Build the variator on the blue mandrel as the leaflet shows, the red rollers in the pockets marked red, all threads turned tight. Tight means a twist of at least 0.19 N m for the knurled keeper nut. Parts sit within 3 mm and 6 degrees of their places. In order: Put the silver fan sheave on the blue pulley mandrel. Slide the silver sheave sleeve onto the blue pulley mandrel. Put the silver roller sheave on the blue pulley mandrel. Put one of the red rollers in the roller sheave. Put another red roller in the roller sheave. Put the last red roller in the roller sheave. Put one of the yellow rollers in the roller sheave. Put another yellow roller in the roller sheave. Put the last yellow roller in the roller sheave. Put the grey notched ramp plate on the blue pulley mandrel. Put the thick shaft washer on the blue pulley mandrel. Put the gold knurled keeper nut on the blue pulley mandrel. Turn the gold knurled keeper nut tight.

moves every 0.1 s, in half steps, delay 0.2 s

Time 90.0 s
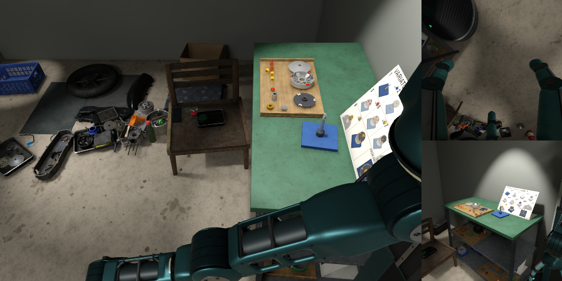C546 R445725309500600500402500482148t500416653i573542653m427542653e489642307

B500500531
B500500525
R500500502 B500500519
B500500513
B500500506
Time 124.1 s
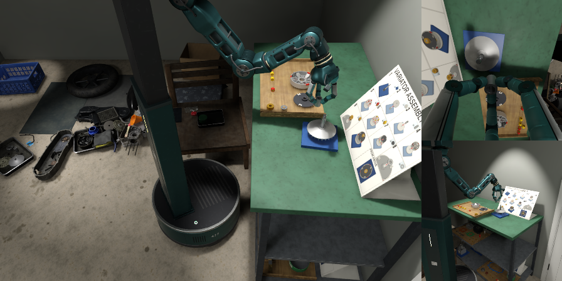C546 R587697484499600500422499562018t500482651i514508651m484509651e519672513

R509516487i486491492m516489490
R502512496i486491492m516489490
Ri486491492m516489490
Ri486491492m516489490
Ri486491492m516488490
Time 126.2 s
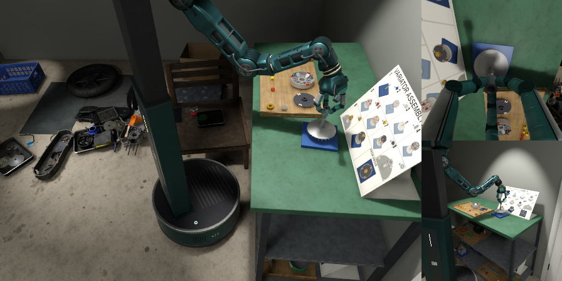C546 R592702476500600500421500561018t500482651i514508651m484509651e521669509

R500510500i487491492m515487490
R500510500i487491492m515487490
R500506500i487490492m515487490
Ri487490492m515487490
Ri487490492m515487490
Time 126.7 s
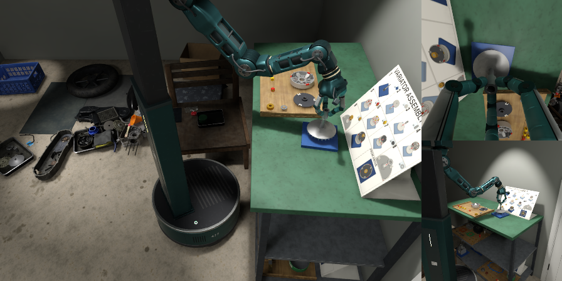C546 R592705476500600500421500561018t500482651i514508651m484509651e520670509

Ri487490492m515487490
R498500500i487490492m515487490
R500514500i487490492m515487490
R500534500i487490492m515487490
R500544500i487490492m515487490
R500544500i487490492m515487490
R500534500i487490492m515487490
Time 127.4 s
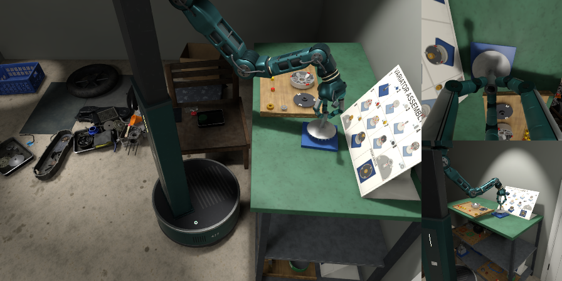C546 R592709476500600500421500561018t500482651i514508651m484509651e519671510

R500522500i487490492m515487490
R500512500i487490492m514486490
Ri487490492m514486490
Ri487490492m514486490
Ri487490492m514486490
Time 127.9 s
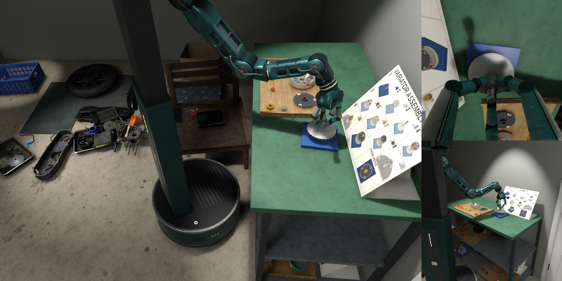C546 R592717476500600500421500561018t500482651i514508651m484509651e518672510

Rt500512494i489491493m514489491
Rt500505498i495496498m506494497
Rt500499500i501500500m500500501
Rm499500500
Rt500498500i501501500m499501500
Ri501501500m499501499
hold
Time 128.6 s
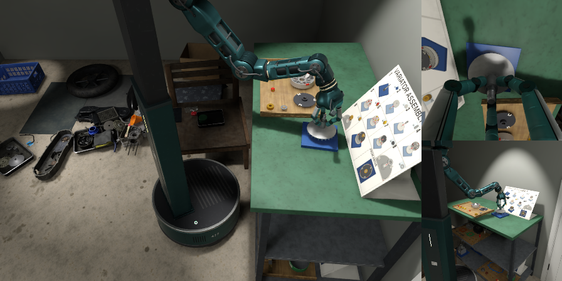C546 R592717476500600500421500561022t500480652i516509652m482510652e518672510

Ri501500499
hold
Rt500499500i502501500m499501500
Rt500498501i503502501
Ri503502501m498501501
Rt500498501
Rt500498500i502501501m498501501
R500476502t500493500i507504500m494504500
R500442502t500488500i511506500m489506500
R500426506t500484500i515508500m485508500
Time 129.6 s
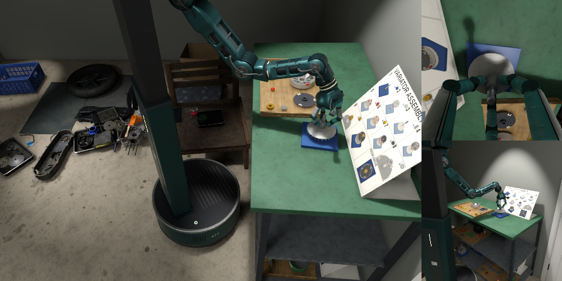C546 R592716476500600500421500561030t500476652i520512652m480512652e518672510

R499432512t500482500i516509500m484509500
R500456532t500482500i517510500m483510500
R500486558t500482500i517510500m483510500
R501506582t500482500i517510500m483510500
R500516598500502500500t500482500i516509500m484509500
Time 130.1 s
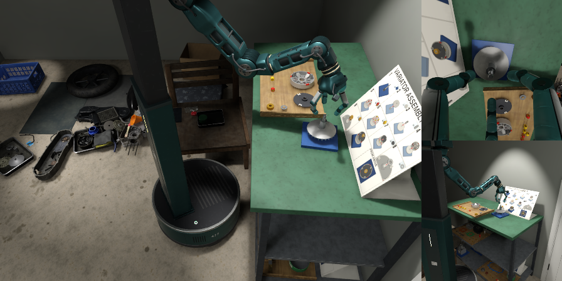C546 R592701482500600500421500561079t500451653i541524652m459524653e520671513

R500520604t500486500i513507500m487507500
R499520606
R500520604
R502520604500498502500
R500520604
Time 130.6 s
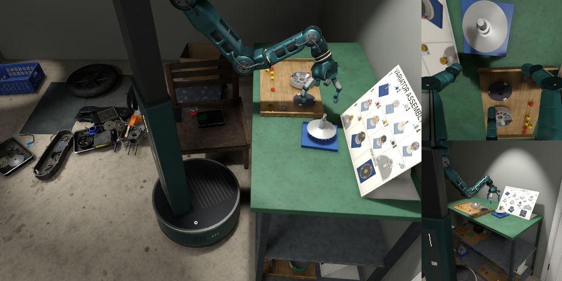C546 R592705506501600500421501562123t500430653i560535653m440535653e518675524

R500520604
R500520604502498500500
R500518604
R502518604
R502520602
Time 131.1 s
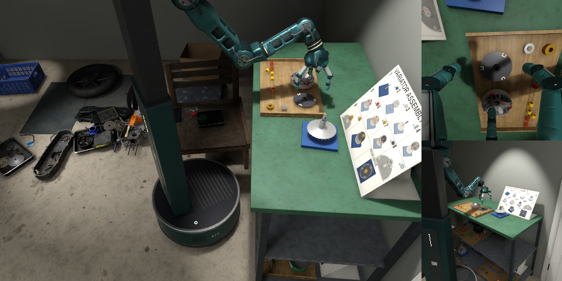C546 R591711535500600500421500561125t500429653i561535653m439535653e516676537

R500518594
R499514582
R500510560
R500506538
R499504520
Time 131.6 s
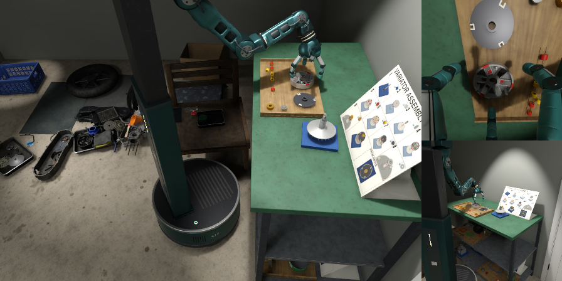C546 R591716562500600500420500561125t500429653i561535653m439535653e517673549

hold
hold
hold
hold
hold
hold
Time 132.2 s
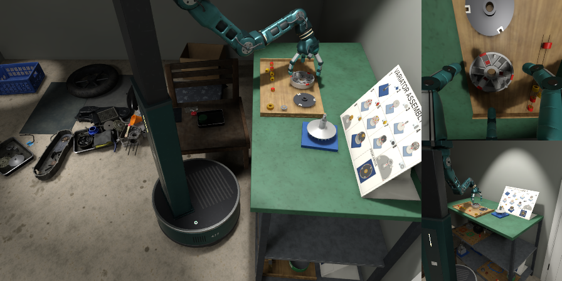C546 R591717567500600500420500561125t500429653i561535653m439535653e518671552

R500524500
R500550500
R498554500
R500544500
R500534500
R500524500
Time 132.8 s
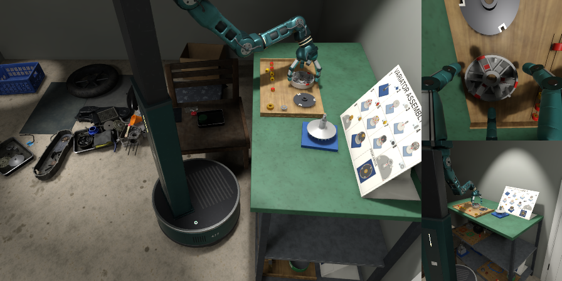C546 R591727567500600500420499561125t500429653i561535653m439535653e517672552

R500512500
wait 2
Rt500503500i498499500m501499500
Rt500509500i493496500m506496500
Rt500512500i490494500m509495500
Ri491495500m509495500
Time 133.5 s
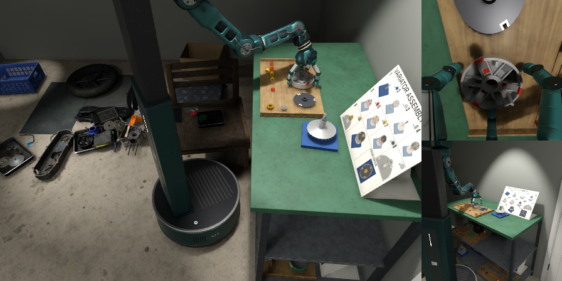C546 R591730567500600500420500561123t500431653i561535653m439535653e517672552

Rt500499500i497498500m502499500
Rt500507501i487493501m512493501
Rt500517500i475486499m524486499
Rt500522499i471483497m528484497
Rm527484497
hold
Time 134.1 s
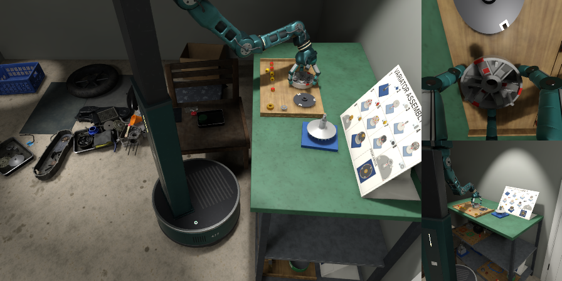C546 R591730567500600500420500561106t500438653i553531653m447531653e517672552

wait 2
R500472500
R500444496
R501436482500502500500t500519499i474484497m526484498
R498446462500504500500
R500458434500510500500
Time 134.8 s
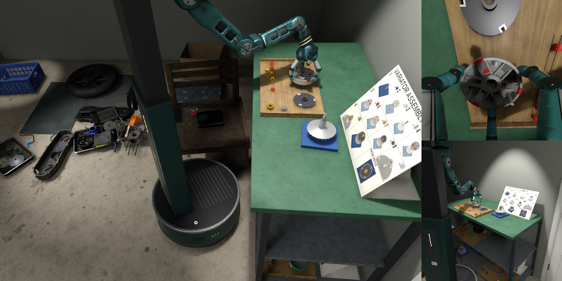C546 R591721565500600500421500561105t500439653i552530653m447531653e517672551

R501466412500514500500i474484497m525485498
R500470402500516500500
R500470398500516500500
R500470400498516500500i474484497m525484497
R500468400498516500500i474484497m525484497
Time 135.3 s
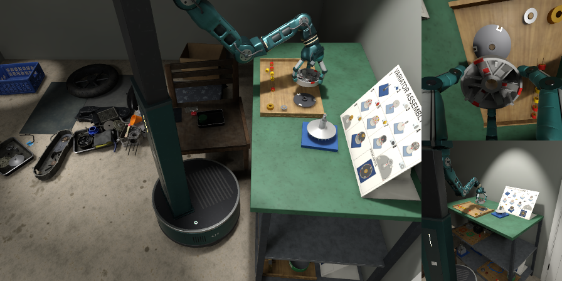C546 R592712542500600501429500570105t500439653i552530653m447531653e517674541

R500468400500516500500i474484497m525484498
R500468400500516500500i475483497m525484498
R500470400498516502500i475483497m525484498
R500470400498516500500i475483497m525484497
R500468400500516500500i475483497m525484497
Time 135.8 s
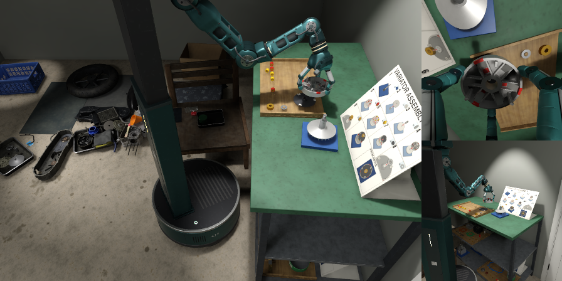C546 R592705517500600500439500580105t500439653i552530653m447531653e520673532

R498468402500516500500i475483497m525484498
R500468402498514500500i475483497m525484498
R500472404498514500500i475483497m525484498
R499482416500512500500i475483497m525484497
R500492434500508500500i475483497m525483497
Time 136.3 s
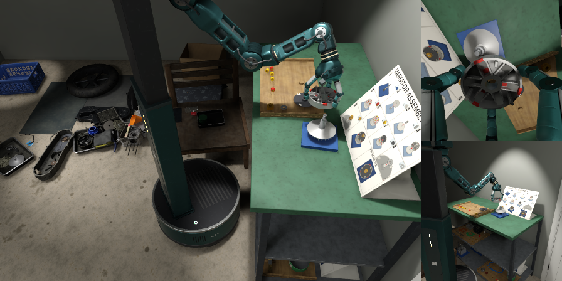C546 R592696487500600500453500588105t500439653i552530653m447531653e526666516

R498506460498506500500i475483497m525483498
R499516482i475483497m524483498
R498512496i475483497m524483498
Ri475482497m524483497
Ri475482497m524483497
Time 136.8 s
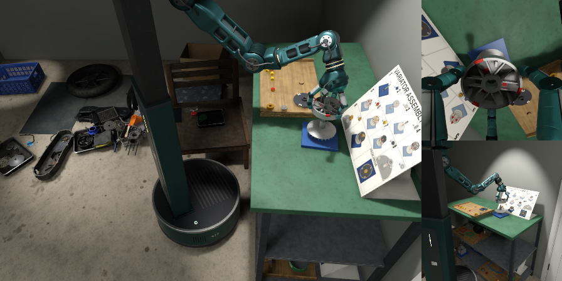C546 R592698476499600500457500590105t500439653i552530653m447531653e526664511

Ri475482497m524483498
Ri475482497m524483498
Ri475482497m524483498
Ri475482497m524483498
Ri475482497m524483498
Ri476482497m524483497
Ri476482497m524483497
R500500500i476482497m524483498
R500510500i476482497m524482498
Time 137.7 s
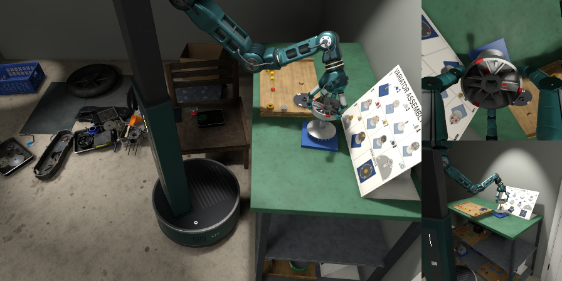C546 R592698476500600500457500590105t500439653i552530653m447531653e526665511

R498522500500502500500i476482497m524482498
R498528502i476482497m524482498
R500526502i476481497m524482498
R500520500i476481497m524482497
R500514500i476481497m524482497
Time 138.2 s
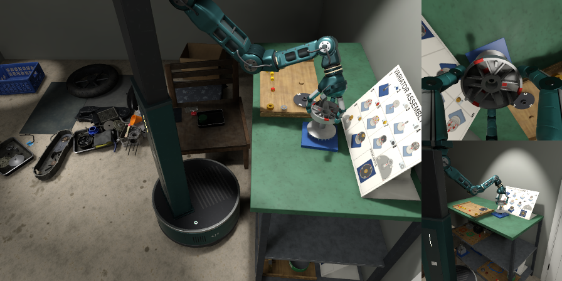C546 R592704477499600500458500591105t500439653i552530653m447531653e525666512

R498508500i476481497m524482498
R500500500500500498500i476481497m524482498
Ri476481497m524482498
Ri476481497m524482497
Ri476481497m524482497
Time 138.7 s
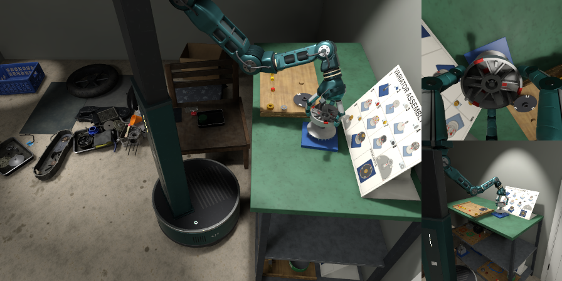C546 R592707476500600500458500591105t500439653i552530653m447531653e524667512

Ri476481497m524482497
R498498502i476481497m523482498
Ri476481497m523482498
R500502500i476481497m523482498
R500506500i476480497m523481497
R498508500i476480497m523481497
R498508500i476480497m523481498
Ri477480497m523481498
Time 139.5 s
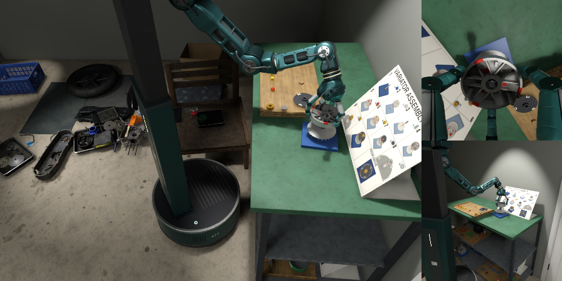C546 R592708477500600500458500591105t500439653i552530653m447531653e524667512

Ri477480497m523481498
Ri477480497m523481498
Ri477480497m523481498
R500502500i477480497m523481498
R500520500i477480497m523481498
R500536500i477480497m523481498
R500532502i477480497m523481498
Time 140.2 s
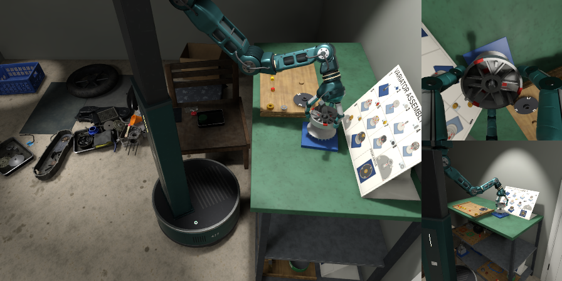C546 R592710476500600500458500591105t500439653i553530653m447531653e523668512

R500520502i477480497m523481498
R500508500i477480497m523481498
Ri477480497m522481498
Ri477480497m522481498
Ri477480497m522481498
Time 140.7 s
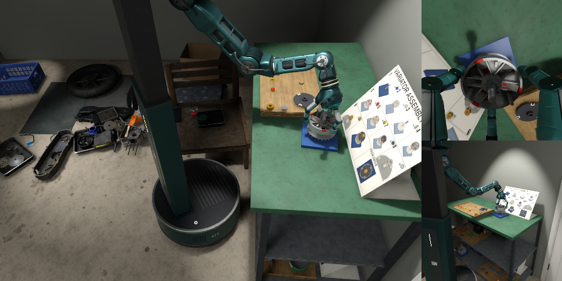C546 R592717476500600500458500591105t500439653i553530653m447531653e522669512

Rt500520499i477480497m522481498
Rt500518499i477483497m522483498
R500500502t500509500i490491500m510491500
Rt500499500i500500501m500500501
Ri501500500m499501500
R500498500t500498500i501501500m499501500
Rt500498500i501501500m499501500
Rt500497500i502501500m497501500
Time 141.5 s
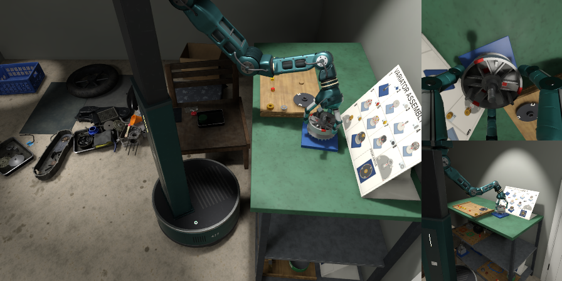C546 R592717477500600500458500591111t500436653i555532653m445532653e522669512

Rt500494500i506503500m494503500
Ri505503499m496503499
Ri503502499
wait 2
R498464500t500506499i497498500m502499500
R498430502t500512499i492496500m507496500
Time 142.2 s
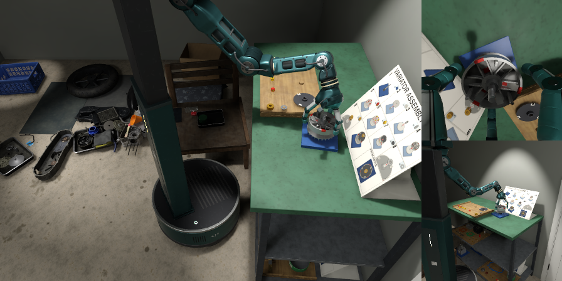C546 R592717477500600500458500591122t500430653i560535652m440535653e522669512

R498426506t500512499i489494500m510494500
R493440516t500508500i489494500m510494500
R482466535500504500500t500504500i489494500m510494500
R470490558t500503500i489494500m510494500
R461508578498504498500t500504500i489494500m510494500
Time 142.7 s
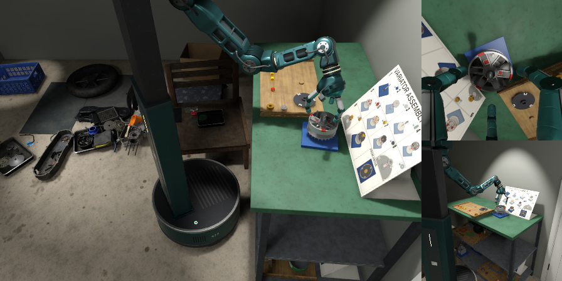C546 R591701479501600500459501591097t500443652i549528652m450529653e524668514

R456516589498504498500t500507500i490494500m510494500
R454520593500504498500t500508500i490494500m510494500
R454522593500504498500t500512500i490494500m511494500
R454522593500502498500t500512500i490494500m511494500
R454520593500500498500t500512500i490494500m511494500
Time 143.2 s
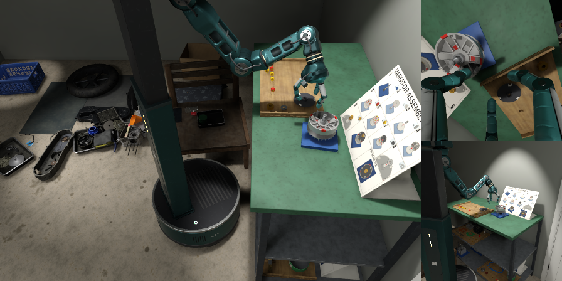C546 R580704502504600498462503593068t500452652i534519652m465520653e512679526

R452520593500498498500t500512500i490494500m511494500
R452520593500496498500t500512500i496498500m505497500
R454520591500494498500t500512500i496498500m505497500
R454520591500494498500t500502500i496498499m504497499
R454520593502494498500t500507497i486492494m514492494
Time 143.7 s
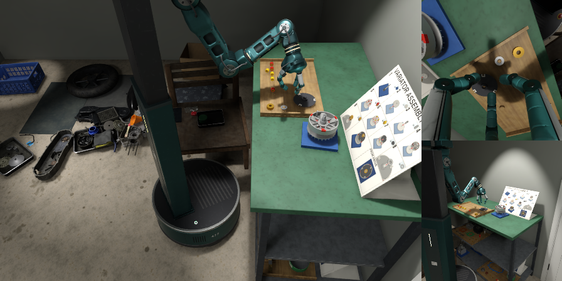C546 R568709525507600497461505592037t500469652i521512652m478513653e500685535

R454520589502492498500t500503500i499500500m501500500
R461522580502492498500t500507498i494497497m506496497
R468526564502492498500t500498502i506504503m494504503
R480530539t500499501
R491530515
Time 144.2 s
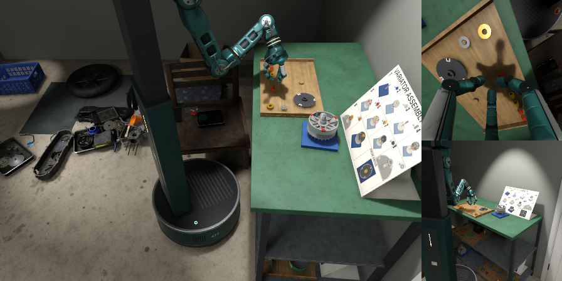C546 R555715549510599498456506589021t500478651i515509650m485509651e489688541

R500518504
R500506500500498500500
hold
R500500500
hold
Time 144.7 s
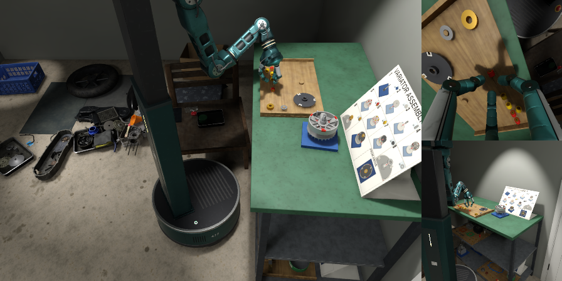C546 R553720554510599499453506588028t500477652i519511652m481511653e485689541

hold
hold
R500524500
R500546500
R498548500
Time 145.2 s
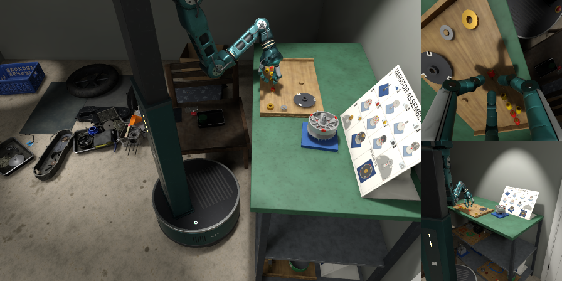C546 R553722555510599499453506588028t500477652i519511652m481511653e485689541

R500538500
R500530500
R500522500
R500512500
hold
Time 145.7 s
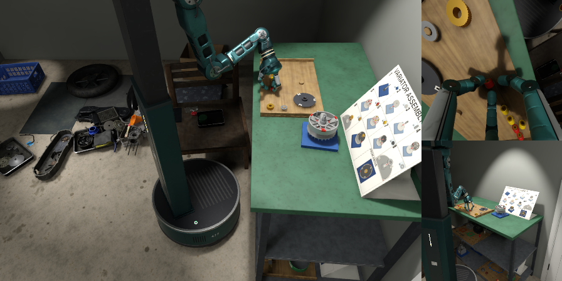C546 R553732555510599499453506588028t500477652i519511652m481511653e482690539

hold
R500498500
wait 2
Rt500509500i507504500m507496500
hold
Ri507504500
Ri507504500
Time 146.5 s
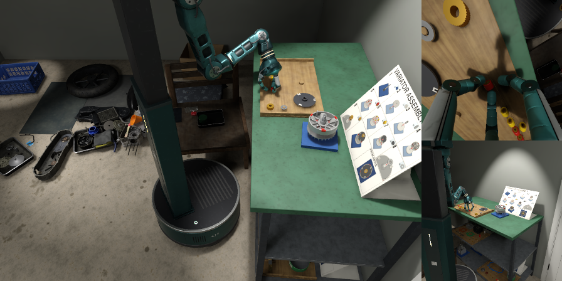C546 R553733554510599499453506588025t500481652i522513652m483510653e482690539

Rt500503499m505497498
Rt500505499m507496497
Rt500506499m509495496
Rt500507498m510494495
Rt500507497m511494495
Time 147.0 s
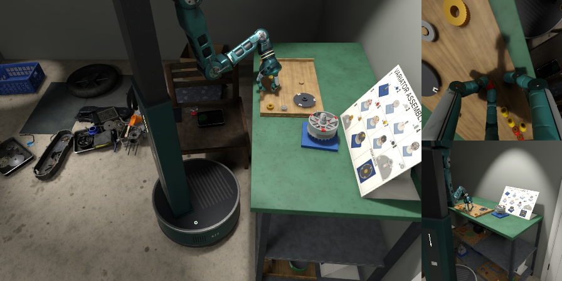C546 R553733554510599499453506588027t500485653i530517652m486508653e482690539

Rt500508496m511493494
hold
hold
R504474492500504500500
R509448481500508502500
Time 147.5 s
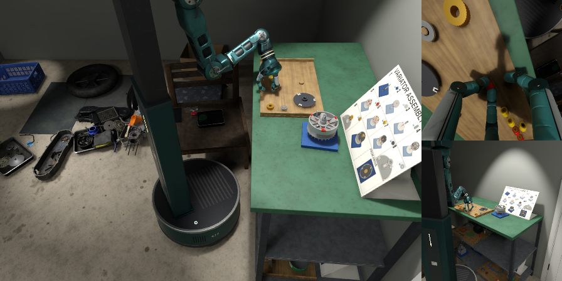C546 R553733554510599499453506588026t500486653i530517652m487508653e482690539

R521446455498516504500
R532456430494524504500
R541458416494528506500
R543460413494528506500
R544460411494528506500
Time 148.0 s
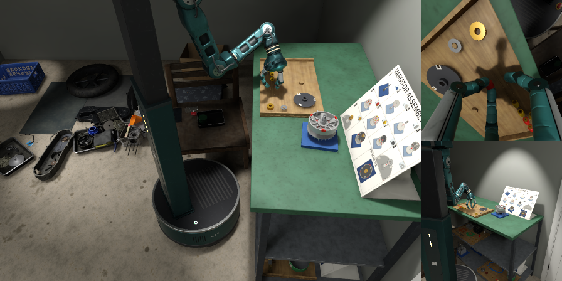C546 R558721543508600495466507594026t500486653i530517652m487508653e492688539

R542458410494526506500
R542458408494526506500
R544458409494526508500
R544460411496522508500
R544460411496522506500
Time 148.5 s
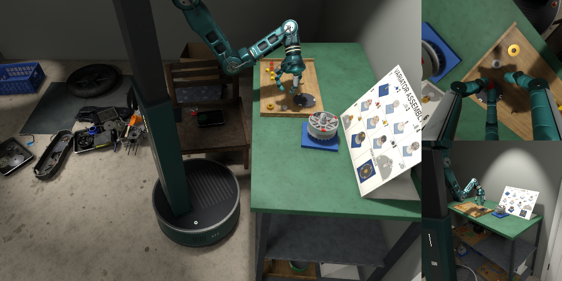C546 R570710517500599489491511599026t500486653i530517652m487508653e511679534

R544458411496520506500
R541458412496518506500
R537464420496516506500
R532476432496514506500
R523502451498510504500
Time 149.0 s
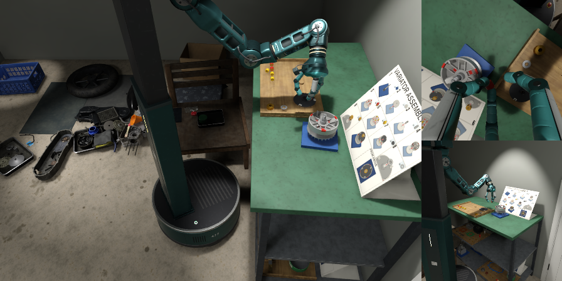C546 R581700495491599487508513599026t500486653i530517652m487508653e526668525

R514528471498506500500
R507552486
R502564498
R500554502
R500536502
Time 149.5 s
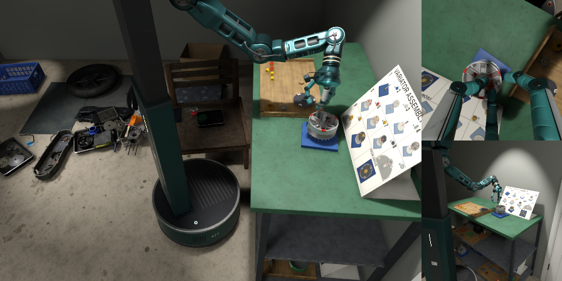C546 R586703483487598486516516597026t500486653i530517652m487508653e533660519

R500518500
hold
hold
hold
hold
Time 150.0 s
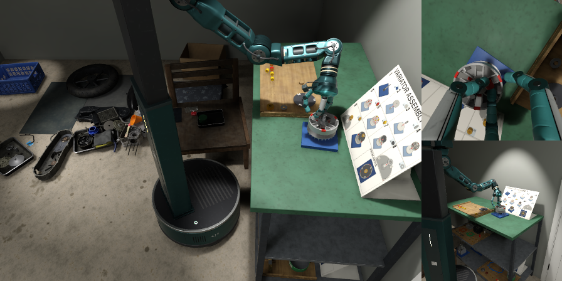C546 R586712483487598486516516597026t500486653i530517652m487508653e531661519

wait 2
R500504500500496502500
R500510502498494502500
R500510502498496502500
R500506500
R500504500
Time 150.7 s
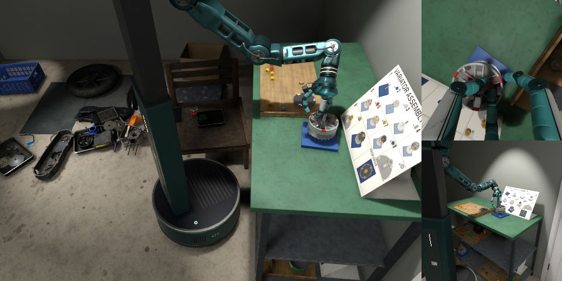C546 R586713483486598485513517598026t500486653i530517652m487508653e531661520

hold
hold
R502500502
R502502502502500498500
R500500500504500496500
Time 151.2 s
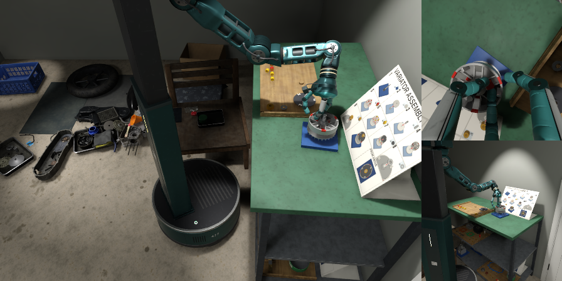C546 R586714483486598485513517598026t500486653i530517652m487508653e531661520

R498502498509500491500
R496502496513500487500
R494502494517500485500
R494502494517500485500
hold
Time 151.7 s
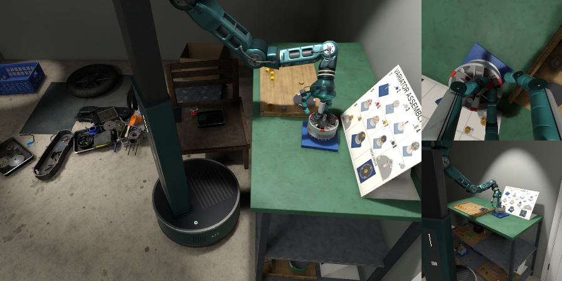C546 R586714483496600495514506599026t500486653i530517652m487508653e527666517

R498502500502500498500
hold
hold
Rt500493500m496503500
Rt500492499m494504500
